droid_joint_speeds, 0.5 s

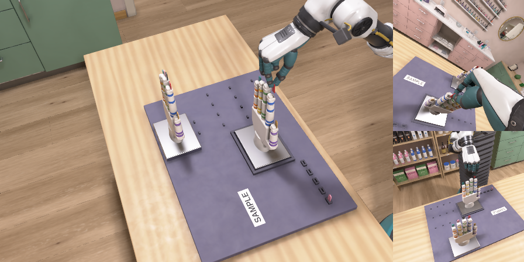R joints 36 31 96 20 -91 18, 564 -437 1139, 9 0 -100, 94 -32 9, 0, tips 15 41 124, 17 52 125, 6 45 63, -10 42 56, -22 42 50. Torso joints 451. Base. Camera 1007 100 1783, -26 -60 -76, -87 49 -9

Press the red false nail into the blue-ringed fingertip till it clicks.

[-0.03, -0.06, -0.02, -0.15, 0.04, 0.17, 1.00, 0.000, 0.000, 0.000, 0.000, 0.000, 0.000, 0.000, 0.000, 0.000, 0.000, 0.000, 0.000, 0.000, 0.000, 0.000, 0.000, 0.000, 0.000, 0.000]
